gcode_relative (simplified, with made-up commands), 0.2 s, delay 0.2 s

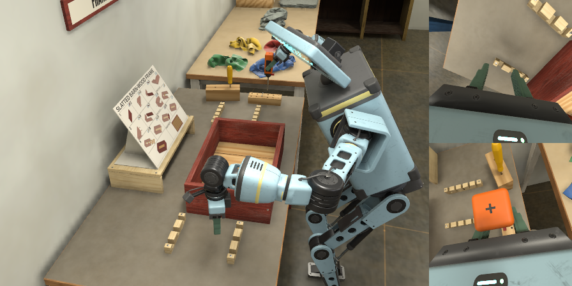R 343 -619 217, 63 -9 -77, -13 -99 1, 42. L 513 525 175, 1 -1 -100, 17 -99 1, 50. Base. Camera 390 1494 1117, 10 -83 -55, -99 -10 -3

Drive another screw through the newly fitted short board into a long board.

T1 G91 G1 X9.4 Y3.2 Z-4.3 A0.0 B0.0 C0.0 S31.9
